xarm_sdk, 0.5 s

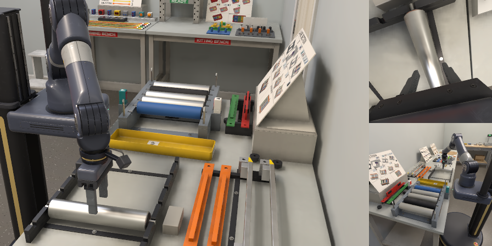R 365 -491 72, 0 0 -100, 0 -100 0, 60. Base. Camera 704 -1260 666, -15 90 -42, 98 17 3
arm.set_servo_cartesian([365.0, -491.3, 72.3, 179.7, 0.0, 0.1])
arm.set_gripper_position(467)
base.move(0.0, 0.0, 0.0)

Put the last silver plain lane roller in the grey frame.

arm.set_servo_cartesian([365.5, -491.9, 32.8, 179.7, 0.0, 0.1])
